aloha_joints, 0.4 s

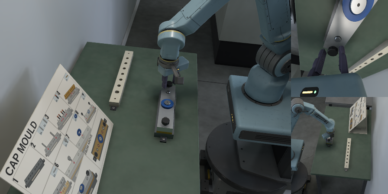R joints -33 24 -14 117 -3 47 52, 463 161 73, 0 0 -100, 78 63 0, 36. Torso joints 295. Camera 470 983 724, 6 -75 -66, -99 -12 5
[-0.578, 0.416, -0.248, 2.038, -0.061, 0.817, 0.909, 0.50, 0.295]

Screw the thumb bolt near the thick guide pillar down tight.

[-0.399, 0.386, 0.007, 2.073, -0.207, 0.789, 0.130, 0.50, 0.295]
